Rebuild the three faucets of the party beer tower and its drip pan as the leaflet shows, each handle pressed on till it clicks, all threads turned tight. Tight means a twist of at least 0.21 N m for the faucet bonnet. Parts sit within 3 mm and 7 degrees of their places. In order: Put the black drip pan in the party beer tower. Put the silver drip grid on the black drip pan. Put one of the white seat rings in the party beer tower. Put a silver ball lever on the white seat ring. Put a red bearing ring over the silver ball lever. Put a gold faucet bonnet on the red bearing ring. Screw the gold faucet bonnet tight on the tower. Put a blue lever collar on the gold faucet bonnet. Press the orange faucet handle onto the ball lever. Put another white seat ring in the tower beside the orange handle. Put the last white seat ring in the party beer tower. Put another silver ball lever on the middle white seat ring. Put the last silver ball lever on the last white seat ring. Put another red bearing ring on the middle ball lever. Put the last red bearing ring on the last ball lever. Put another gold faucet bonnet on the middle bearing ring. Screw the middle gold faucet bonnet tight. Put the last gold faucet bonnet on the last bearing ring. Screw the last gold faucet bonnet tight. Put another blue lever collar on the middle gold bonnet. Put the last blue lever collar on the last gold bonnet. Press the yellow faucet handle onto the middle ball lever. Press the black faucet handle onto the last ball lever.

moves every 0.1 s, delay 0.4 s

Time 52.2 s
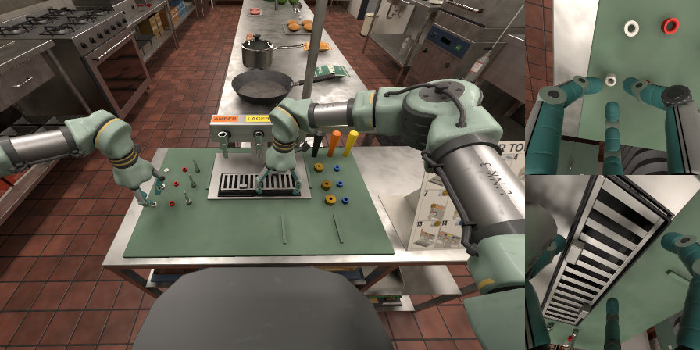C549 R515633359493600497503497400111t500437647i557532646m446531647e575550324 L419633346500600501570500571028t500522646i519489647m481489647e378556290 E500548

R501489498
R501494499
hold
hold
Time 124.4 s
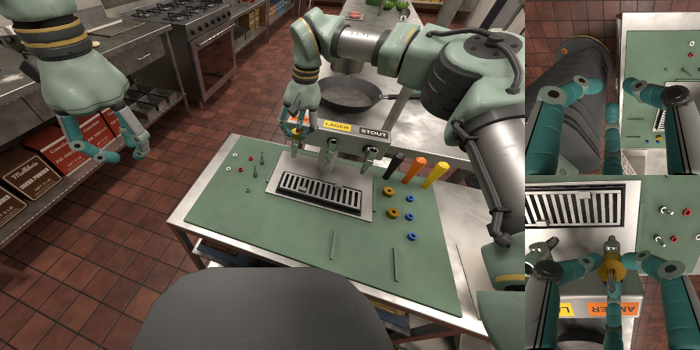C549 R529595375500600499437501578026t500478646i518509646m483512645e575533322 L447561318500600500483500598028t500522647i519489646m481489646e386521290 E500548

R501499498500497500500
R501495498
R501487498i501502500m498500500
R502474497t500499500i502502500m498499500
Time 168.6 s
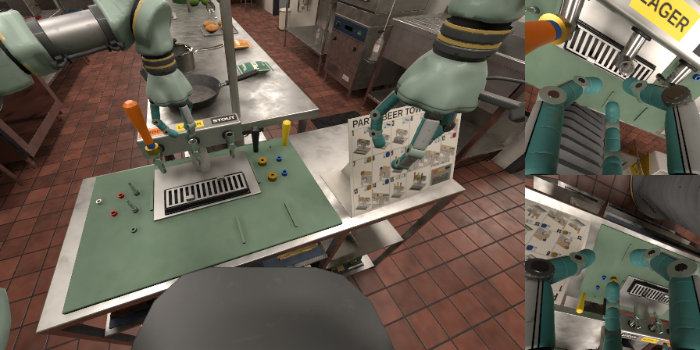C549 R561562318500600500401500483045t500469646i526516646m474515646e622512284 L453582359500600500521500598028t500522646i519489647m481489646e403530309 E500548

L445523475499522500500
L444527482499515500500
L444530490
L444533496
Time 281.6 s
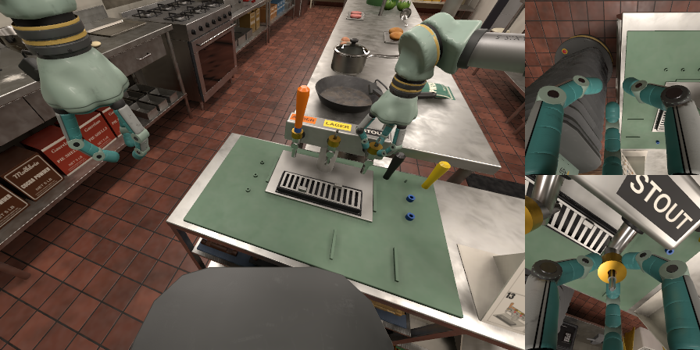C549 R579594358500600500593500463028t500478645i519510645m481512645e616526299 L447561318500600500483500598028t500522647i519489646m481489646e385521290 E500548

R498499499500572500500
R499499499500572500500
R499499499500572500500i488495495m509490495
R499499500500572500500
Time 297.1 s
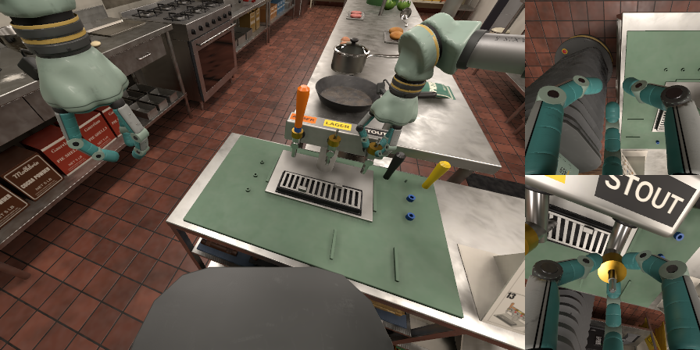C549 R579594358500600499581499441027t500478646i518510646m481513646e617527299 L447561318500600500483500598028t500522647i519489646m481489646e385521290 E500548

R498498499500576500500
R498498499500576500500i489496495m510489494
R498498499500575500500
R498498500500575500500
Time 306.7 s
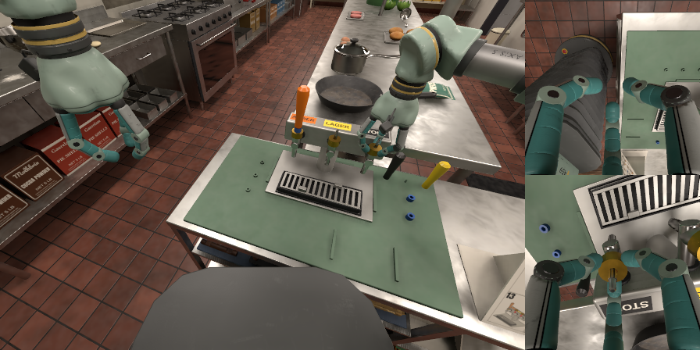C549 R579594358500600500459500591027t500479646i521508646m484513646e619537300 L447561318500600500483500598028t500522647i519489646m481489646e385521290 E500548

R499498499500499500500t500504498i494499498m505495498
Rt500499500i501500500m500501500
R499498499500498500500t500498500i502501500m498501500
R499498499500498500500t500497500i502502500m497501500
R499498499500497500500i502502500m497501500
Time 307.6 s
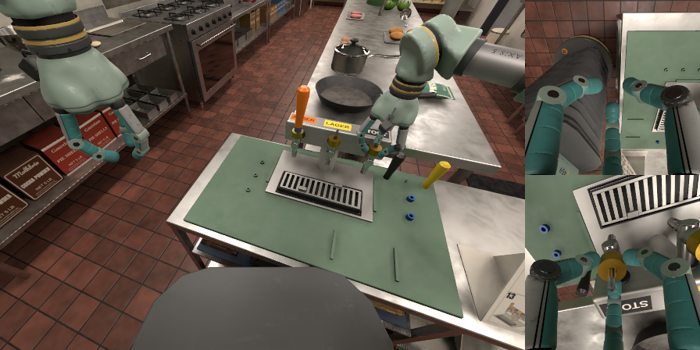C549 R579594358500600500458500591033t500475646i523509646m481514646e620537300 L447561318500600500483500598028t500522647i519489646m481489646e385521290 E500548

R508452493500496500500t500499500i500503500m497499500
R522465483500486500500i500503500
R537490473500477500500
R546518467500469500500
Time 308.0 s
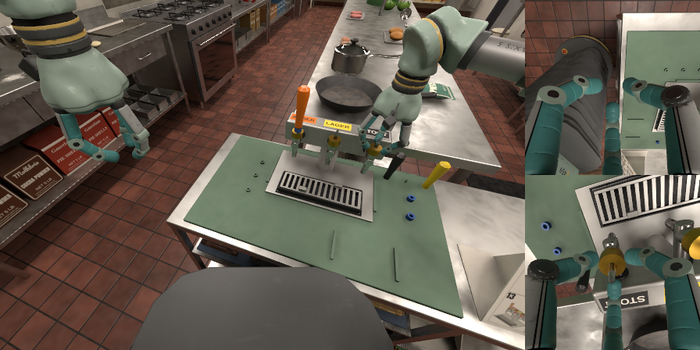C549 R579590358500600500456500590036t500474646i524510646m479515647e619535300 L447561318500600500483500598028t500522647i519489646m481489646e385521290 E500548

R546534468500467500500
R542545472500466500500
R537550475500466499500
R534553477500466499500
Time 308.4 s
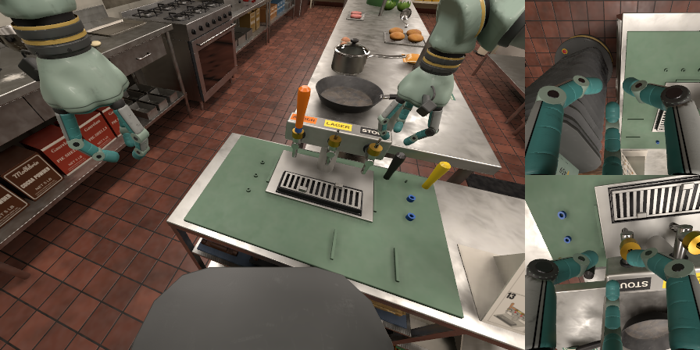C549 R587581352500600501441499581039t500473646i524513646m477514647e623529294 L447561318500600500483500598028t500522647i519489646m481489646e386521290 E500548

R531555479500466499500
R529557480499467500500
R527557482500470500500
R523556484500479500500
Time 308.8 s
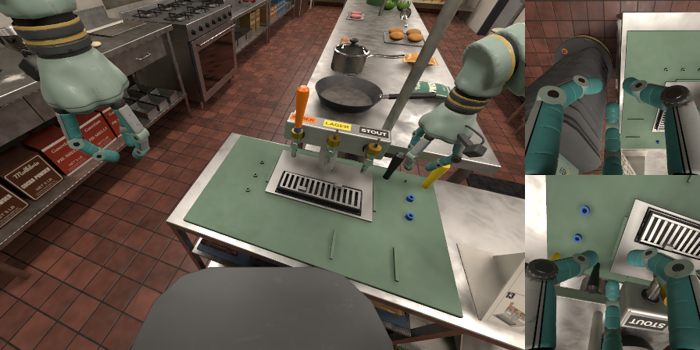C549 R601596343500600501414499551039t500473646i524513646m476514647e634537282 L447561318500600500483500598028t500522647i519489646m481489646e385521290 E500548

R519552487e505519492
R511541491e502513497
R505528495
R501514498
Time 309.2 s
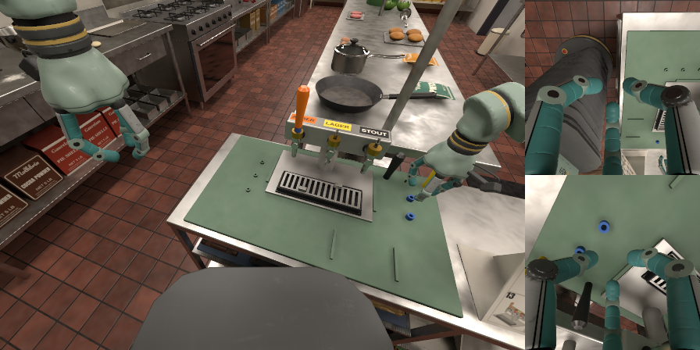C549 R611616337500600500401500515039t500473646i524513646m476514647e640546274 L447561318500600500483500598028t500522647i519489646m481489646e385521291 E500548

hold
hold
hold
R499498499
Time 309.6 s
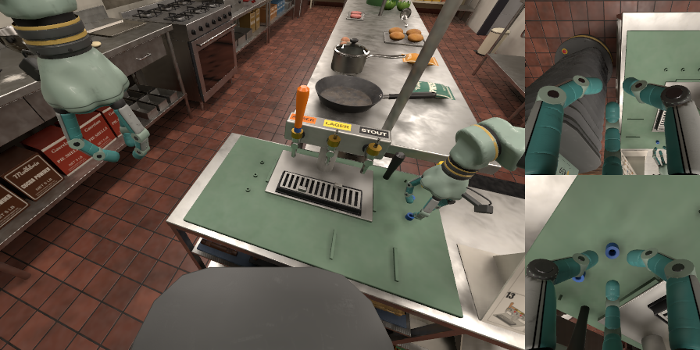C549 R615630334500600500400500509039t500473646i524513646m476514647e642551271 L447561318500600500483500598028t500522647i519489646m481489646e385521291 E500548

hold
hold
R498498500
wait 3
R499504499
R499511499
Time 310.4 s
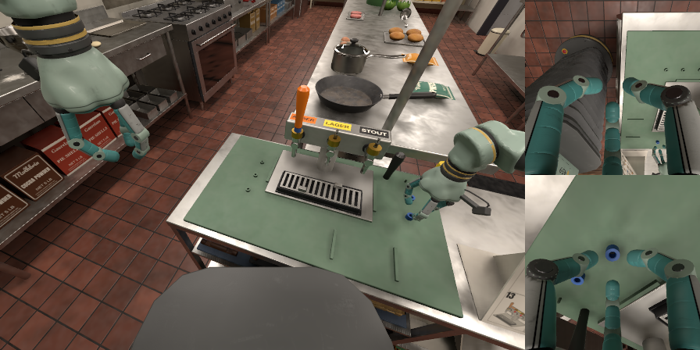C549 R615631334500600500400500510039t500473646i524513646m476514647e642552271 L447561318500600500483500598028t500522647i519489646m481489646e385521291 E500548

R499518499
R500521499
R500518499
R500513499
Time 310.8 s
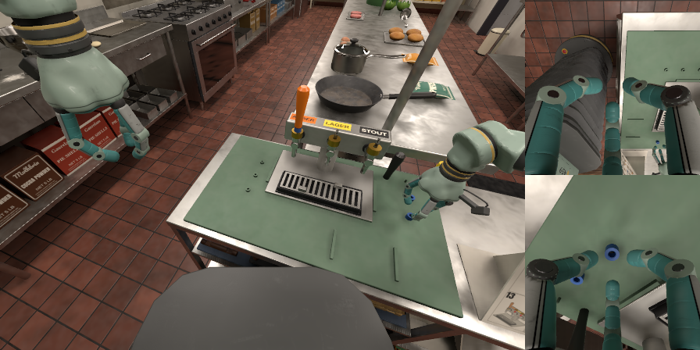C549 R615632334500600500400500510039t500473646i524513646m476514647e642552271 L447561318500600500483500598028t500522647i519489646m481489646e385521291 E500548

hold
R499501499
hold
hold
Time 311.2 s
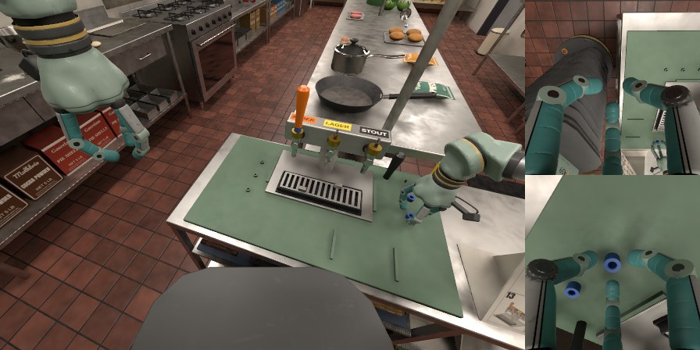C549 R615639334500600500400500509039t500473646i524513646m476514647e641555273 L447561318500600500483500598028t500522647i519489646m481489646e385521290 E500548

R499498499500499500500t500508500i493497500m507496500
R499498499500498500500t500511500i490495500m510494500
R500498499500497500500t500511500i490495500m510494500
R500499499500497500500t500502499i496498499m504497498
R500499499500497500500t500506498i492495497m508495496
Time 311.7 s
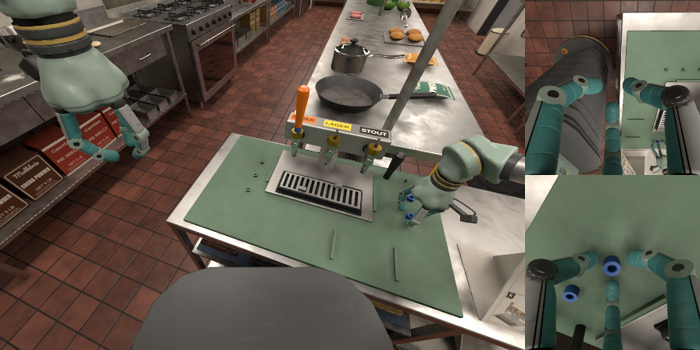C549 R615640334500600500400500510039t500473646i524513646m476514647e641555273 L447561318500600500483500598028t500522647i519489646m481489646e385521291 E500548

R499499499500497500500t500502499i498499499m502499499
R499498499500497500500t500505499i494497498m506497498
R499497499500497499500t500508497i491495495m510495495
R499489499i489494494m512493494
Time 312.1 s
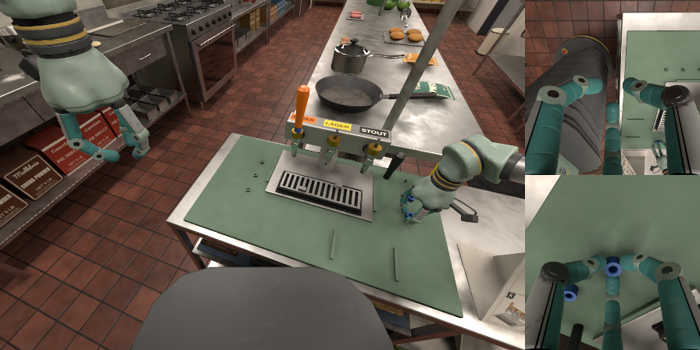C549 R615640334500600500400500506019t500482646i515509646m485508646e641555273 L447561318500600500483500598028t500522647i519489646m481489646e385521291 E500548

R498478499
R491461499i490494495
R483448499500501500500m510494495
R473440501e496476506
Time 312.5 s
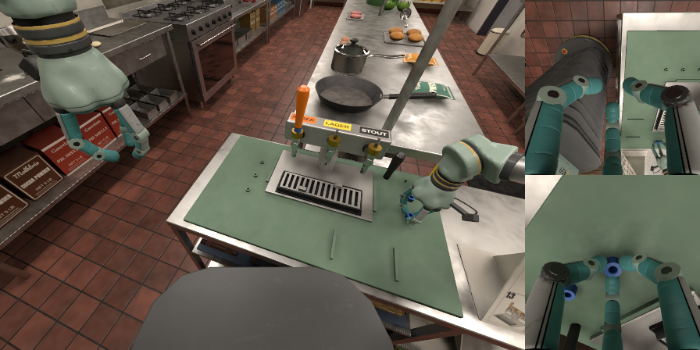C549 R615640334500600500400500503016t500484646i514508646m487508646e641555273 L447561318500600500483500598028t500522647i519489646m481489646e385521291 E500548

R467439503500502500500e492474513
R463441505e488473519
R461442507e486473521
R460444509500501500500
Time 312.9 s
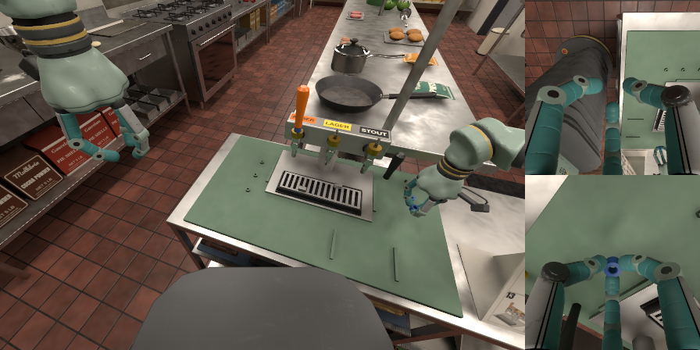C549 R612627334500600500400500503015t500484646i514508646m487507646e641552272 L447561318500600500483500598028t500522647i519489646m481489646e385521291 E500548

R458445510
R457447513
R456449516499501500500
R454452520499502501500
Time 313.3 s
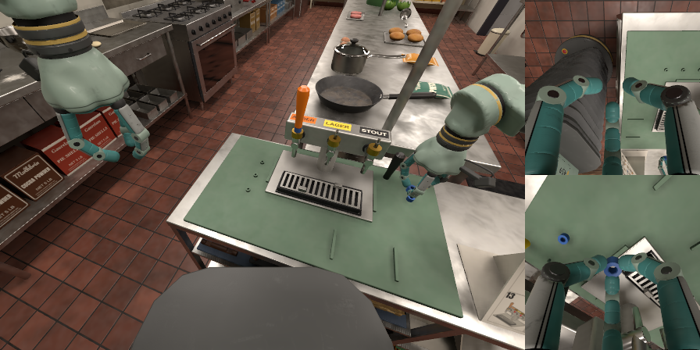C549 R600607336500600501400500504015t500484646i514508646m487507646e639543276 L447561318500600500483500598028t500522647i519489646m481489646e385521291 E500548

R454455523
R452459527
R452464531501501500500
R451471537
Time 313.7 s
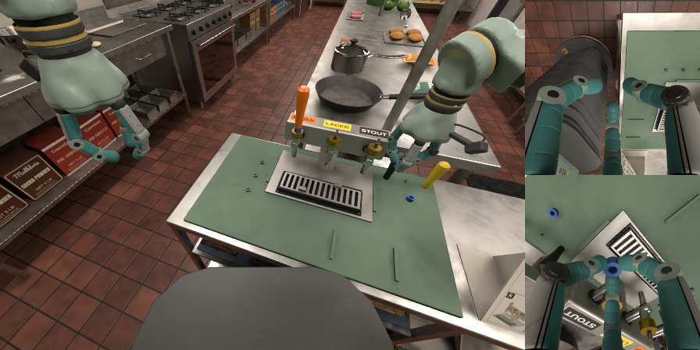C549 R585590342500600500400500506015t500484646i514508646m487507646e631533285 L447561318500600500483500598028t500522647i519489646m481489646e385521291 E500548

R453481540501501500500
R458496540500501500500
R466511536
R480518524t500508496i490495496
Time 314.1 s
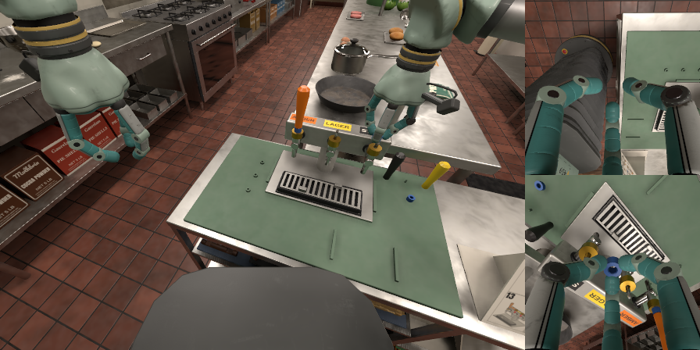C549 R569576351500600500400500507015t500484646i514508646m487507646e618524297 L447561318500600500483500598028t500522647i519489646m481489646e385521290 E500548

R491519511501501500500
R499512502
hold
hold
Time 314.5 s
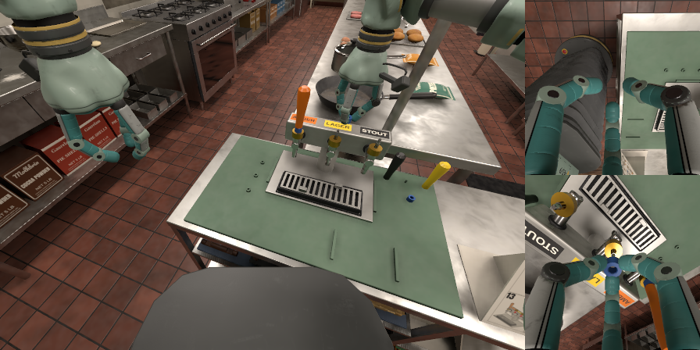C549 R555576365500600499400500508015t500484646i514508646m487507646e601521309 L447561318500600500483500598028t500522647i519489646m481489646e386521290 E500548

hold
hold
hold
hold
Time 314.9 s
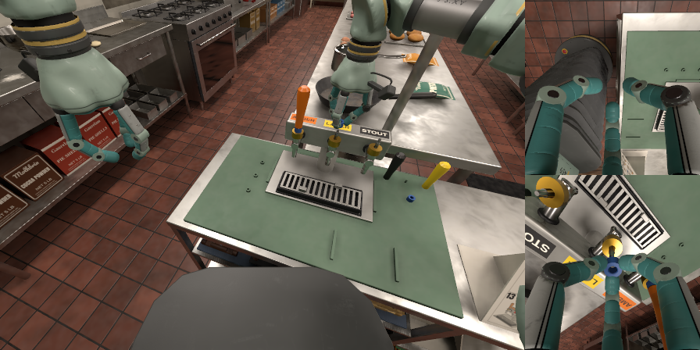C549 R554580367500600500400500509015t500485646i514509646m487507646e598525311 L447561318500600500483500598028t500522647i519489646m481489646e385521290 E500548

R501499498
R502499498
hold
hold
Ri490495495m511495495
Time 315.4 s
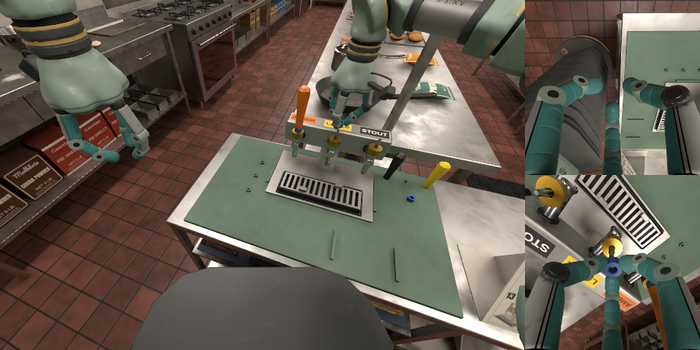C549 R554580367500600500400500509015t500485646i514509646m487507646e598525311 L447561318500600500483500598028t500522647i519489646m481489646e386521290 E500548

hold
hold
R500500498
R501502498
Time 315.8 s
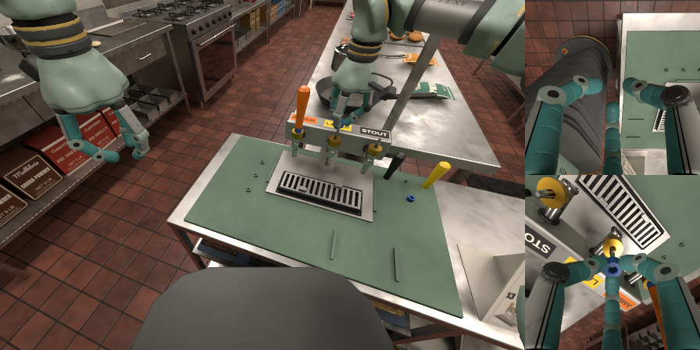C549 R554580367500600500400500509015t500485646i514509646m487507646e598525311 L447561318500600500483500598028t500522647i519489646m481489646e386521290 E500548

R501505498
R501506499
R501506499
R501505499
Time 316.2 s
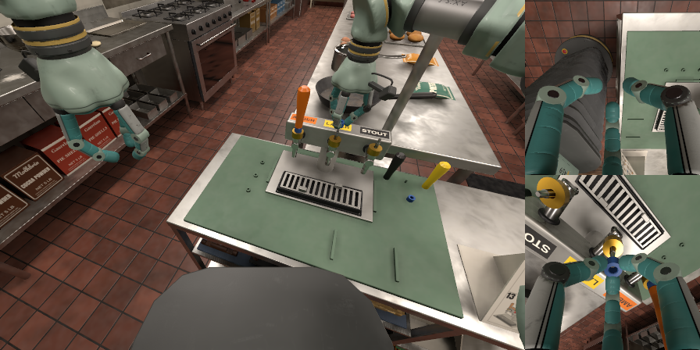C549 R554580367500600500400500509015t500485646i514509646m487508646e598525311 L447561318500600500483500598028t500522647i519489646m481489646e386521290 E500548

R501505498
R500505498
R500506499
R500506499
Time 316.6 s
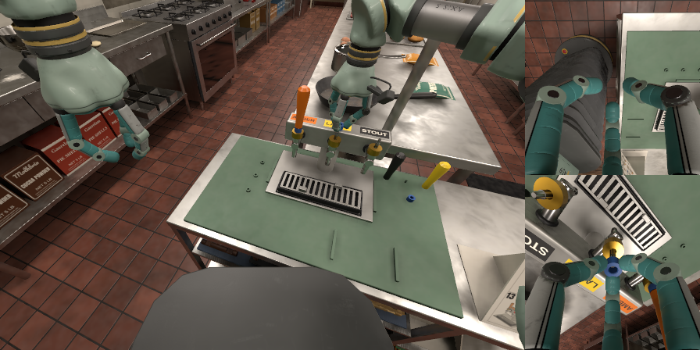C549 R554582367500600500400500509015t500485646i514509646m487508646e599526311 L447561318500600500483500598028t500522647i519489646m481489646e386521290 E500548

R501506499
R501506498
R501506498
R500506498
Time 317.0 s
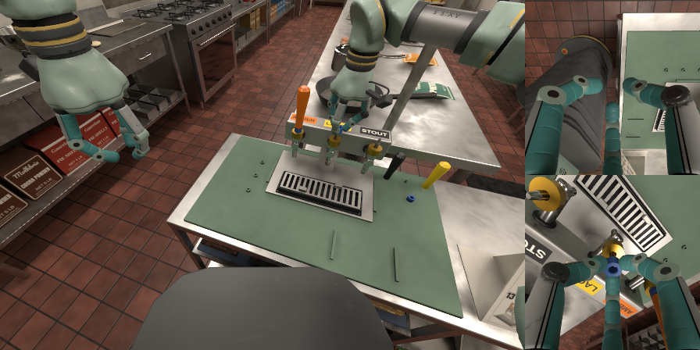C549 R554584367500600500400500509015t500485646i514509646m487508646e599528312 L447561318500600500483500598028t500522647i519489646m481489646e386521290 E500548

R500505499
R500506499
R501506499
R501506499
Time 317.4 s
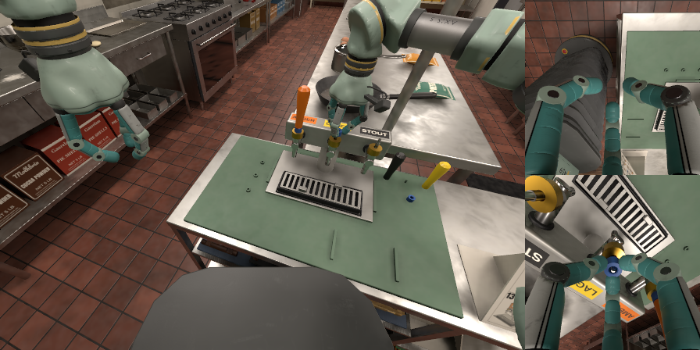C549 R554587366500600500400500509015t500485646i514509646m487508646e600529312 L447561318500600500483500598028t500522647i519489646m481489646e386521290 E500548

R501504499
R500502498
R500500498
hold
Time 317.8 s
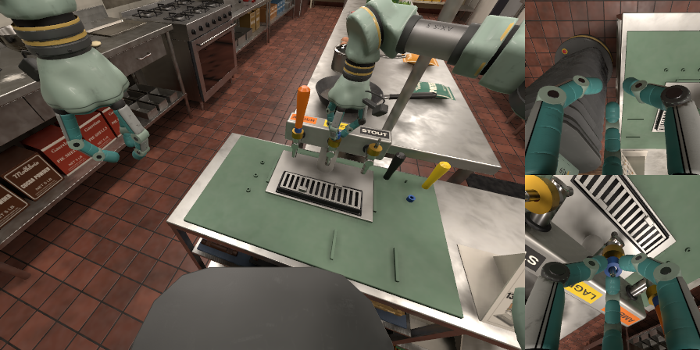C549 R554589367500600500400500509015t500485646i514509646m487508646e600531312 L447561318500600500483500598028t500522647i519489646m481489646e386521290 E500548

hold
Rt500505498i492496496m509495496
R500500499500498500500t500502500i497499499m503498499
Rt500499500i501500500m499500500
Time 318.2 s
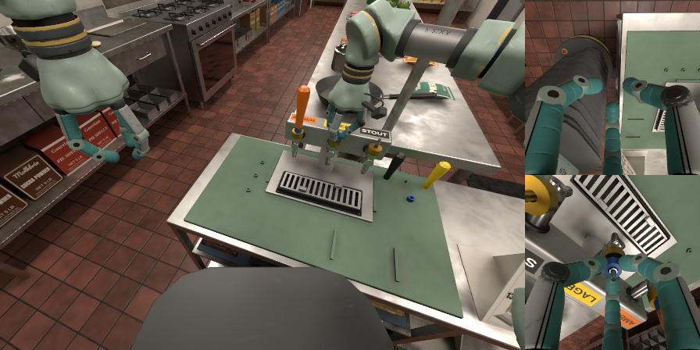C549 R554590367500600500400500509015t500485646i514509646m487508646e600531312 L447561318500600500483500598028t500522647i519489646m481489646e386521290 E500548

R500500499500497500500t500498500i502501500m498501500
R501500499500497500500t500497499i503502500m497502500
R501498499500497500500t500496500i504502500m496503500
R501489499t500493500i505503500m494504500
R502478498
R510465495i503501500
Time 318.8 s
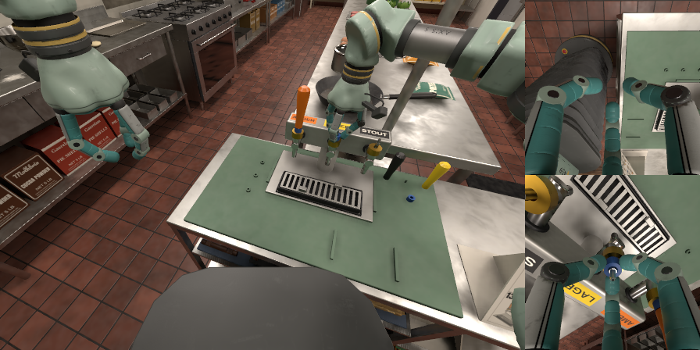C549 R554591367500600500400500507018t500483646i515509646m485508646e600531312 L447561318500600500483500598028t500522647i519489646m481489646e386521290 E500548

R522459491
R540464486500501500500
R554477482
R563494480500501500500
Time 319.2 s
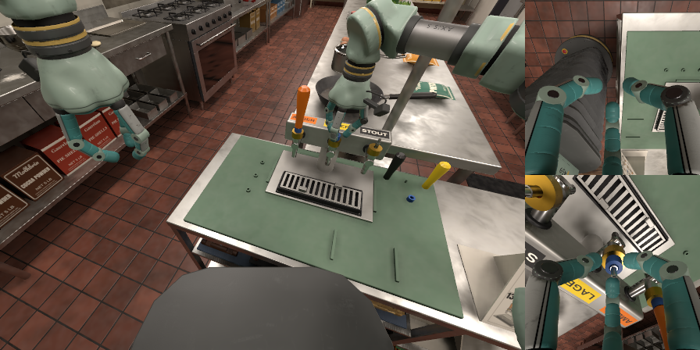C549 R555588367500600500400500505030t500477646i520512646m480512646e600530312 L447561318500600500483500598028t500522647i519489646m481489646e386521290 E500548

R565506480500501500500
R563517481
R560523483500501500500
R557530485
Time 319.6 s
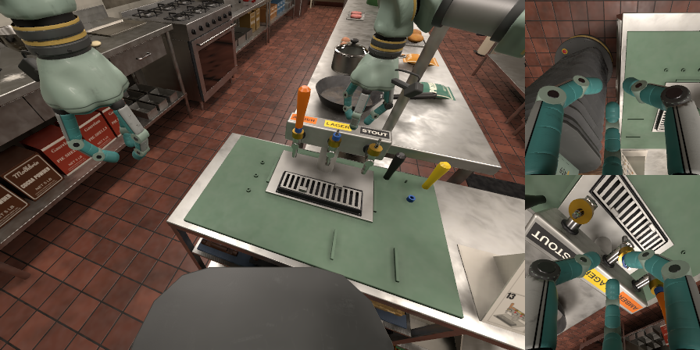C549 R566577363500600500400500505033t500475646i521512646m479513646e607523305 L447561318500600500483500598028t500522647i519489646m481489646e386521290 E500548

R554536486
R550542488e523523481
R547546489500501500500
R543550490
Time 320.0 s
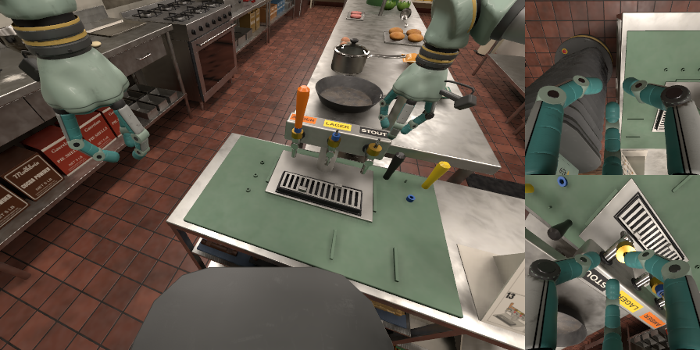C549 R587581357500600501400500506033t500475646i521512646m479513646e621527295 L447561318500600500483500598028t500522647i519489646m481489646e385521290 E500548

R540553491
R536556493500501499500
R532557494
R526556495
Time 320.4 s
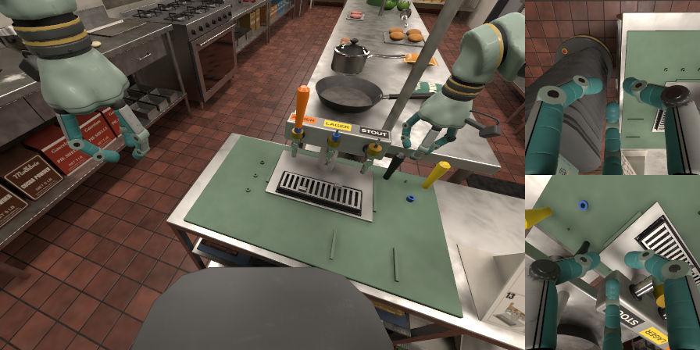C549 R605595353499600500400499507033t500475646i521512646m479513646e631535287 L447561318500600500483500598028t500522647i519489646m481489646e385521290 E500548

R520552496500501500500
R512540497
R505528499
R501514500
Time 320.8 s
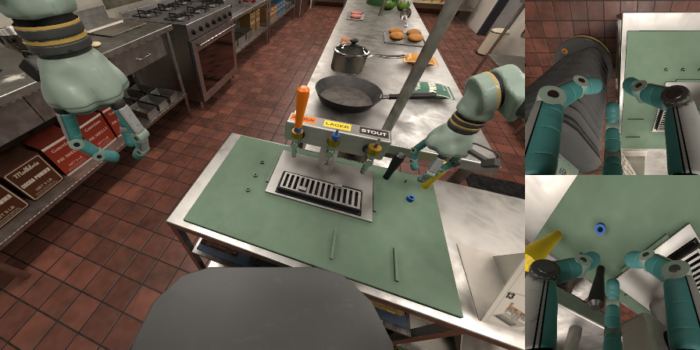C549 R618614351500600500400500508033t500475646i521512646m479513646e635545283 L447561318500600500483500598028t500522647i519489646m481489646e385521290 E500548

R499505499
hold
hold
hold
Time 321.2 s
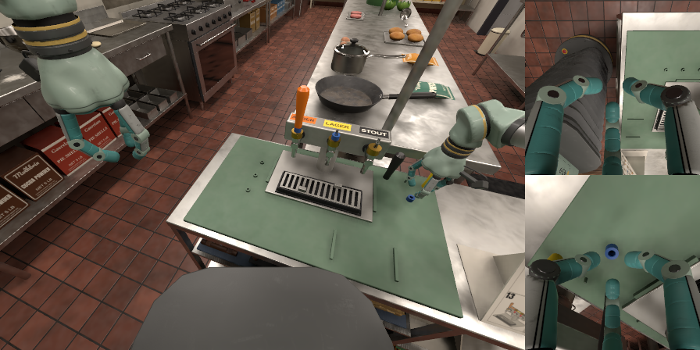C549 R624630350499600499400500509033t500475646i521512646m479513646e635552283 L447561318500600500483500598028t500522647i519489646m481489646e385521290 E500548

hold
hold
R499498499
R498497500
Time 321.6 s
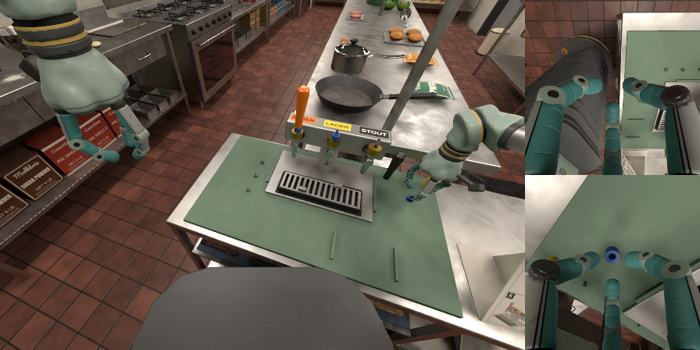C549 R624632350500600500400500509033t500475646i521512646m479513646e635553283 L447561318500600500483500598028t500522647i519489646m481489646e385521290 E500548

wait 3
R499504500
R499511500
R499518500
R499521500
